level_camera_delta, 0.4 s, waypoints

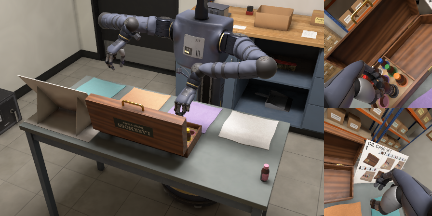R -242 803 1592, 0 100 0, -87 0 -50, 30, tips 15 24 125, 24 70 126, 6 70 126, -10 40 66, -22 39 59. L 80 950 1370, -1 100 0, 65 1 76, 12, tips 15 -32 124, 24 -59 126, 6 -58 125, -10 -43 56, -22 -42 50. Base. Camera 1885, -1 56 83, 100 1 0

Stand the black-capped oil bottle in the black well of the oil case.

R500500500500500500501t500500500r500500500l500500500 L501504501500500500488t501482494i498510497m500508496r499500500l500500500
